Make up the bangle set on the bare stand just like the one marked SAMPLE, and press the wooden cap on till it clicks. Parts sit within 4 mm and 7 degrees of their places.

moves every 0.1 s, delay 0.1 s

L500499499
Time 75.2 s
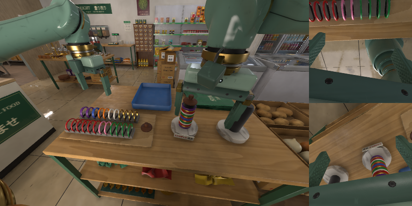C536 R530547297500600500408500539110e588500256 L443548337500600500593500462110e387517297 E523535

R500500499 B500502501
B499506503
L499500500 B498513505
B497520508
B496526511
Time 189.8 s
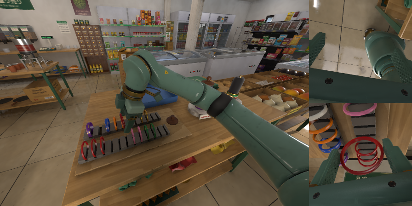C534 R480567323468595506544520413071e561546320 L386549265500600500594500534110e371515196 E480534

R552486521509495490500
R551485521509495490500
R552485522508495490500
R552485522508495490500
R552485522509495491500
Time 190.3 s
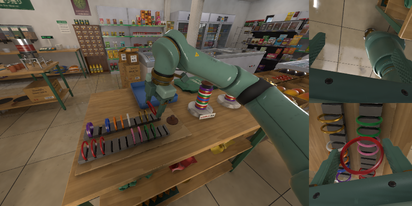C534 R504560333482597517555524420071e582534316 L386549265500600500594500534110e371515196 E480534

R551485521509496491500
R552484522509496491500
R552484522509495490500
R552484522509495490500
R552484522509496490500
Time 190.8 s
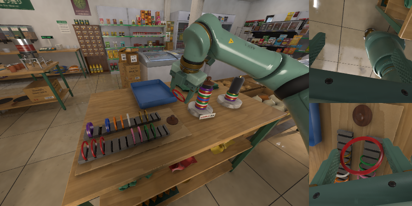C534 R531552344495595532566527430071e599526307 L386549265500600500594500534110e371515196 E480534

R551484522509496491500
R552485523509495491500
R552488524509495490500
R551489525509495490500
R551490526510495490500
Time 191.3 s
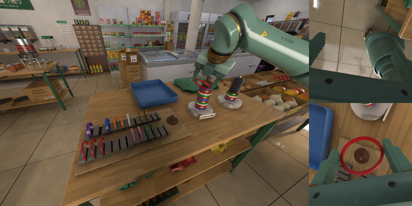C534 R558545356507588546576526440071e611526297 L386549265500600500594500534110e371515196 E480534

R551492527510495490500
R551494528509495490500
R550495528509496491500
R550497529510495491500
R549499529510495490500
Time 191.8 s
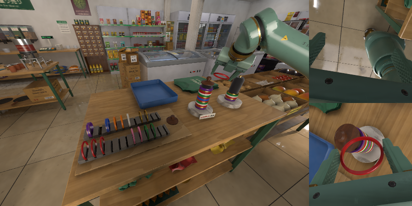C534 R584541371516578561585521451071e619531289 L386549265500600500594500534110e371515196 E480534

R549501531510495490500
R547503531510495490500
R547504532510495490500
R546506532510495491500
R546508532510495491500
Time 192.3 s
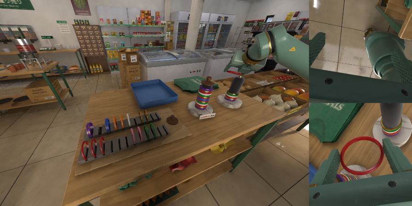C534 R612543389522562576592512464071e623536286 L386549265500600500594500534110e371515196 E480534

R544509532510495491500
R542510532510495491500
R537510529509495492500
R531510525508496493500e496500506
R523508518506498494500e495499507
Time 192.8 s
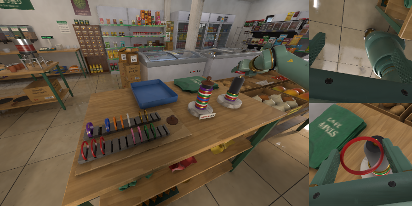C534 R631548404523547585596503473071e621539288 L386549265500600500594500534110e371515196 E480534

R515504511504499496500
R508502505
hold
R501500500
hold
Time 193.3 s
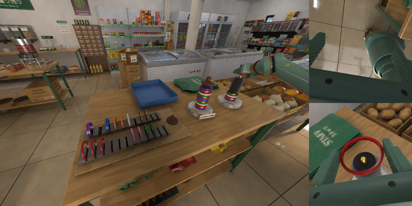C534 R637549408523542587597500474071e620539289 L386549265500600500594500534110e371515196 E480534

R500501500
R499504499
R499510499
R500517499
R501523499
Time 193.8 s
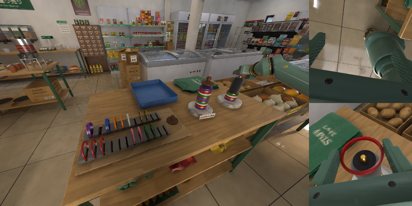C534 R636554408524542587597500474071e621540289 L386549265500600500594500534110e371515197 E480534

R501525499
R500528499500499500500
R500532500
R500535500
R500534499
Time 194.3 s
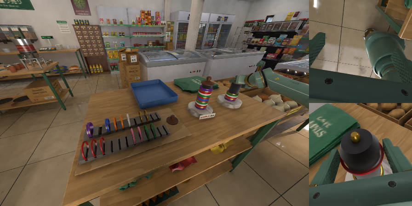C534 R637568408523542588597500475071e621544289 L386549265500600500594500534110e371515197 E480534

R500530499
R500522499
R500514499500500500517
R501507499
hold
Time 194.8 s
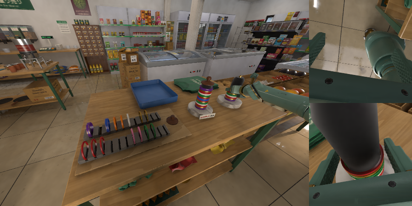C534 R637581408523542588597500475088e620547289 L386549265500600500594500534110e371515196 E480534

R500499499
hold
hold
hold
R499498494
R497496486499501501500
